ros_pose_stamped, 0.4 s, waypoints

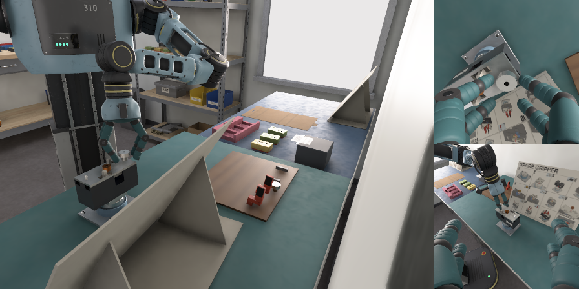R 325 -302 352, 30 83 -48, 93 -37 -6, 112, tips 19 -66 131, 19 66 131, -19 66 131, -19 -66 131. L 412 8 143, 19 -6 -98, 15 99 -3, 30, tips 19 23 131, 19 -23 131, -19 -23 131, -19 23 131. Base. Camera 1032 -160 460, -74 52 -42, 56 83 4
right_pose: {position: {x: 0.3250, y: -0.3021, z: 0.3516}, orientation: {x: -0.720, y: -0.470, z: -0.408, w: 0.308}}
right_gripper: {position: 0.1117}
right_thumb: {thumb_x: 0.0186, thumb_y: -0.0658, thumb_z: 0.1312}
right_index: {index_x: 0.0186, index_y: 0.0657, index_z: 0.1312}
right_middle: {middle_x: -0.0186, middle_y: 0.0657, middle_z: 0.1312}
right_ring: {ring_x: -0.0186, ring_y: -0.0657, ring_z: 0.1312}
left_pose: {position: {x: 0.4116, y: 0.0079, z: 0.1426}, orientation: {x: 0.075, y: 0.992, z: -0.022, w: 0.098}}
left_gripper: {position: 0.0301}
left_thumb: {thumb_x: 0.0185, thumb_y: 0.0229, thumb_z: 0.1311}
left_index: {index_x: 0.0186, index_y: -0.0234, index_z: 0.1313}
left_middle: {middle_x: -0.0186, middle_y: -0.0230, middle_z: 0.1311}
left_ring: {ring_x: -0.0186, ring_y: 0.0228, ring_z: 0.1314}
base: {forward: 0.0000, left: 0.0000, turn_left: 0.000}

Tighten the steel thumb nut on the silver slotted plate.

right_pose: {position: {x: 0.3252, y: -0.3015, z: 0.3516}, orientation: {x: -0.720, y: -0.470, z: -0.409, w: 0.307}}
left_pose: {position: {x: 0.4111, y: 0.0107, z: 0.1426}, orientation: {x: 0.006, y: 0.995, z: -0.014, w: 0.099}}
left_gripper: {position: 0.0289}
left_thumb: {thumb_x: 0.0185, thumb_y: 0.0236, thumb_z: 0.1312}
left_index: {index_x: 0.0186, index_y: -0.0235, index_z: 0.1312}
left_middle: {middle_x: -0.0186, middle_y: -0.0223, middle_z: 0.1304}
left_ring: {ring_x: -0.0186, ring_y: 0.0224, ring_z: 0.1306}
base: {forward: -0.0004, left: 0.0003, turn_left: 0.001}
